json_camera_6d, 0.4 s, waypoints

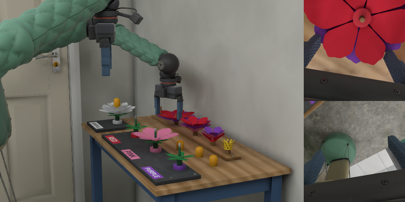R -120 -89 1357, 1 98 21, 4 21 -98, 110. L 68 54 2076, 1 98 22, 71 15 -68, 110. Camera 565, -1 -98 -21
{"right": {"position": [-0.120, -0.089, 1.357], "rotation": [0.999, -0.015, 0.040, 0.042, 0.213, -0.976], "gripper": 0.110}, "left": {"position": [0.068, 0.054, 2.076], "rotation": [0.699, -0.160, 0.697, 0.715, 0.146, -0.684], "gripper": 0.110}}

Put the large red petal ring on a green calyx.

{"right": {"position": [-0.121, -0.089, 1.357], "rotation": [0.999, -0.016, 0.040, 0.042, 0.212, -0.976], "gripper": 0.110}, "left": {"position": [0.068, 0.052, 2.076], "rotation": [0.699, -0.166, 0.696, 0.715, 0.145, -0.684], "gripper": 0.090}}
